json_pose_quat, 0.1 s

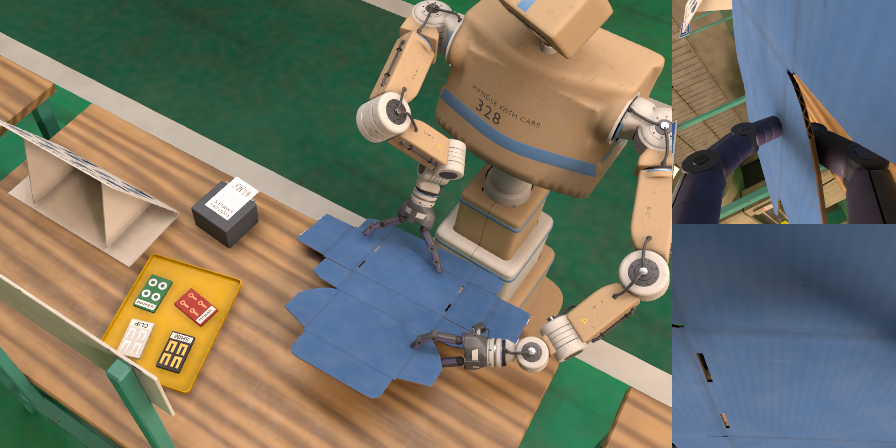R 361 -99 842, 60 6 -80, -10 100 0, 126, tips 0 -102 126, 0 102 129. L 587 94 936, 45 -86 -23, 19 34 -92, 0, tips 0 6 145, 0 -7 145. Base. Camera 1230 369 2333, -46 -36 -81, -61 79 0
{"right": {"position": [0.361, -0.099, 0.842], "rotation": [0.319, -0.045, 0.947, 0.018], "gripper": 0.126, "thumb": [0.000, -0.102, 0.126], "index": [0.000, 0.102, 0.129]}, "left": {"position": [0.587, 0.094, 0.936], "rotation": [0.247, -0.060, 0.780, -0.571], "gripper": 0.000, "thumb": [0.000, 0.006, 0.145], "index": [0.000, -0.007, 0.145]}, "base": [0.000, 0.000, 0.000]}

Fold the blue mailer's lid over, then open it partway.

{"right": {"position": [0.386, -0.081, 0.871], "rotation": [0.357, -0.074, 0.931, 0.027], "thumb": [0.000, -0.102, 0.125], "index": [0.000, 0.103, 0.128]}, "left": {"rotation": [0.247, -0.060, 0.781, -0.571], "thumb": [0.000, -0.017, 0.130], "index": [0.000, 0.026, 0.122]}}
